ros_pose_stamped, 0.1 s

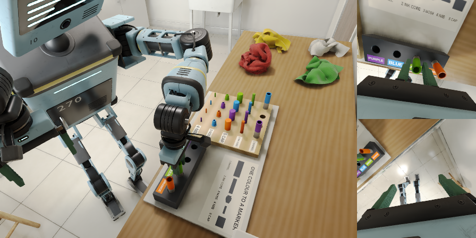R 461 -196 290, 0 0 -100, 0 -100 0, 110. L 566 89 95, 0 0 -100, 41 -91 0, 30. Base. Camera 910 -143 702, -58 42 -70, 66 75 -9
right_pose: {position: {x: 0.4607, y: -0.1962, z: 0.2901}, orientation: {x: -1.000, y: 0.000, z: 0.000, w: 0.000}}
right_gripper: {position: 0.1100}
left_pose: {position: {x: 0.5663, y: 0.0888, z: 0.0946}, orientation: {x: -0.978, y: -0.209, z: -0.001, w: 0.001}}
left_gripper: {position: 0.0300}
base: {forward: 0.0000, left: 0.0000, turn_left: 0.000}

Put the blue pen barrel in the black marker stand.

right_pose: {position: {x: 0.4606, y: -0.1962, z: 0.2901}, orientation: {x: -1.000, y: 0.000, z: 0.000, w: 0.000}}
left_pose: {position: {x: 0.5663, y: 0.0889, z: 0.1016}, orientation: {x: -0.978, y: -0.209, z: -0.001, w: 0.001}}
